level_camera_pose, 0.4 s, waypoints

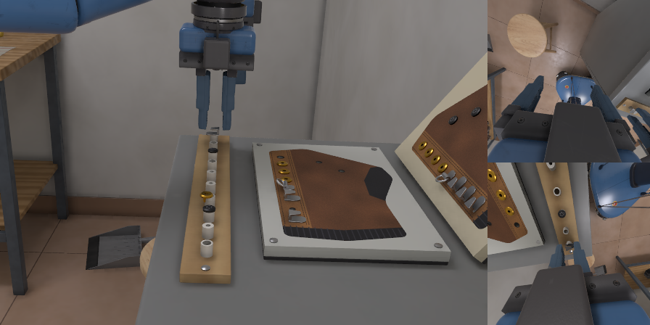R -27 237 722, 0 100 0, -100 0 -2, 21. L -13 217 932, 0 100 0, 25 0 -97, 94. Base. Camera 266, 2 38 92, 100 -5 0
R493559431500600500400500498021 L497554483500600500525500403094 B500500500

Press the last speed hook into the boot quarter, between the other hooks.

R493562431500600500400500498000
